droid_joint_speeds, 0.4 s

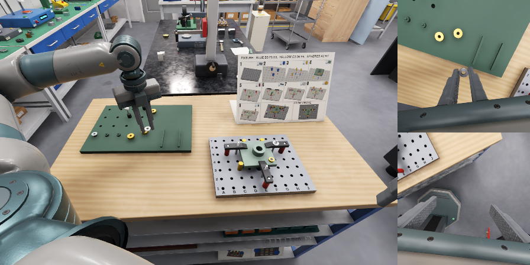R joints 103 55 -84 129 -74 98 -105, 453 -260 224, 0 0 -100, 0 -100 0, 128. L joints 79 80 -72 127 -88 97 -75, 432 441 132, 0 1 -100, 85 -52 0, 22. Torso joints 717. Base. Head 31 45. Camera 124 43 574, 61 36 -71, 51 -86 0

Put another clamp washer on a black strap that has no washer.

[0.01, 0.00, 0.00, 0.00, 0.01, 0.00, 0.00, 0.00, 0.06, -0.59, -0.02, 0.08, 0.00, 0.10, 0.43, 1.00, -0.003, 0.000, 0.000, 0.000, 0.00, 0.00]
